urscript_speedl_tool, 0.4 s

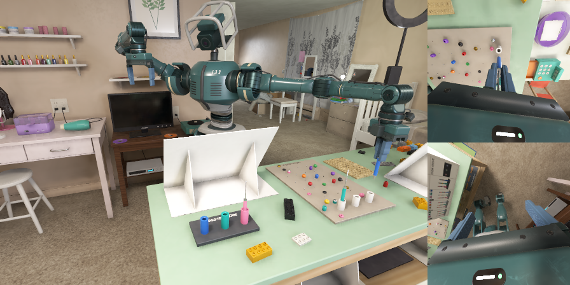R -319 100 1044, 0 100 0, -88 0 47, 110. L 564 318 714, 0 100 -1, 8 -1 -100, 10. Base. Camera 504, 0 35 94, 100 1 0

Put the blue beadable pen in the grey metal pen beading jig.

speedl(in_tool([0.000, 0.000, 0.000, 0.00, 0.00, 0.00]), a=5) # right
rq_move(0) # right
speedl(in_tool([-0.028, 0.005, -0.220, 0.00, 0.00, 0.00]), a=5) # left
rq_move(255) # left
set_base([0.000, 0.000, 0.000])
